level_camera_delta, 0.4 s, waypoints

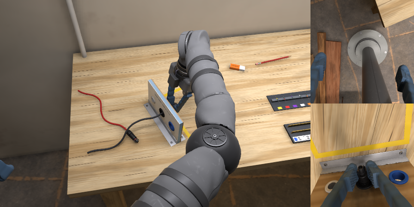R 62 714 519, -19 98 -11, 49 0 -87, 14. L -364 500 228, 0 100 0, 91 0 -41, 124. Camera 1638, 0 80 60, 100 0 0

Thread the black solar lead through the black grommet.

R534507519504500494486 L500500500
